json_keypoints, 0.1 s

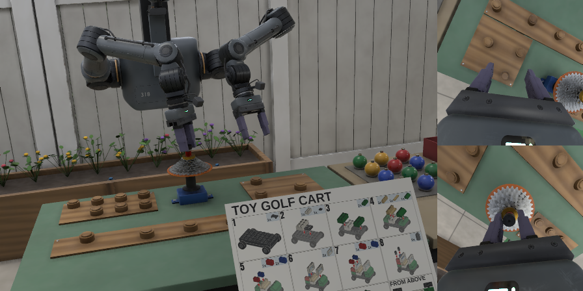R 590 14 178, 13 12 -98, 74 -67 1, 34. L 557 245 182, 47 12 -88, 26 -97 0, 68. Base. Camera 1991 -170 581, -94 19 -28, 21 97 -6
{"right": {"points": [574.8, -0.9, 295.6, 570.2, 31.6, 177.2, 610.1, -4.3, 177.9]}, "left": {"points": [501.1, 230.4, 287.4, 568.7, 202.7, 182.5, 545.8, 287.9, 182.4]}, "base": [0.0, 0.0, 0.000]}

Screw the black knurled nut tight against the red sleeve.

{"right": {"points": [586.3, 10.5, 297.0, 563.0, 23.8, 177.0, 613.0, 4.2, 177.1]}, "left": {"points": [500.6, 231.2, 287.4, 568.1, 203.6, 182.4, 545.3, 288.7, 182.3]}, "base": [-0.1, 0.1, 0.000]}
